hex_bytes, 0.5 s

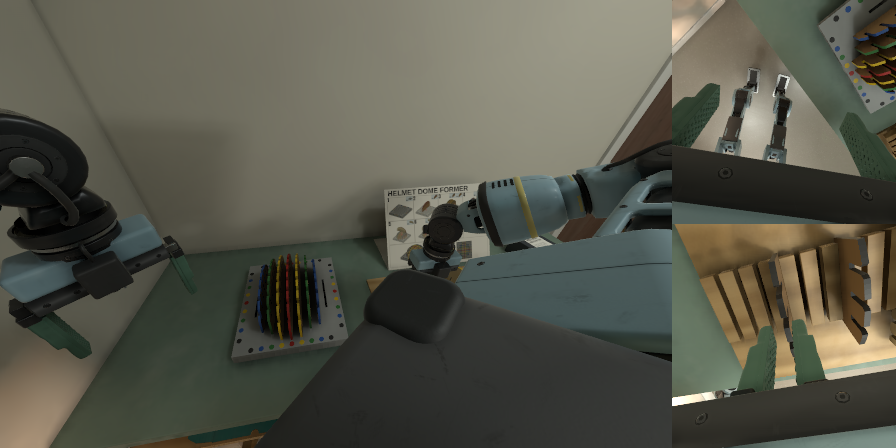R 244 487 409, 0 100 0, 98 0 17, 16. L -260 266 181, 0 100 0, 66 0 75, 110. Base. Head -49 34. Camera 624, 0 56 83, 100 0 0

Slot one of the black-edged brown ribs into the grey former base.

7F082184E800800800D9E800800800800800800000800800800800800
